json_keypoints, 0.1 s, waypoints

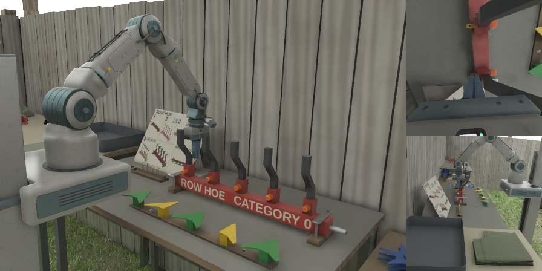R 601 2 152, -3 0 -100, -100 1 3, 1. Base. Camera -465 -929 552, 75 63 -22, 65 -76 2
{"arm": {"points": [604.3, 2.7, 271.7, 611.7, 2.3, 151.4, 590.3, 2.5, 152.0]}, "base": [0.0, 0.0, 0.000]}

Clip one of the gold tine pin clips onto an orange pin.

{"arm": {"points": [604.4, 2.8, 262.9, 611.6, 2.1, 142.7, 591.3, 2.3, 143.1]}, "base": [0.6, 0.0, 0.000]}
